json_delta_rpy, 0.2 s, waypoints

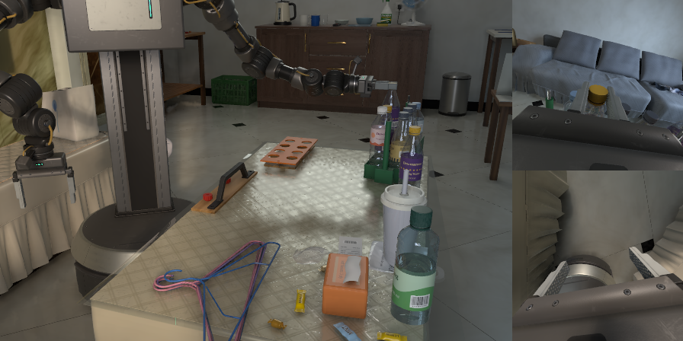R 474 -231 100, 0 0 -100, 0 -100 0, 110. L 180 894 292, 51 86 0, 86 -51 0, 30. Base. Camera 1704 27 584, -92 22 -34, 24 97 -1

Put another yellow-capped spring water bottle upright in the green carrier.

{"right": {"position": {"x": 0.4, "y": 0.0, "z": 0.1}}, "left": {"position": {"x": 6.4, "y": -1.1, "z": -23.3}, "rotation": {"roll": 0.4, "pitch": 0.2, "yaw": 0.0}, "grip": 0.25}}
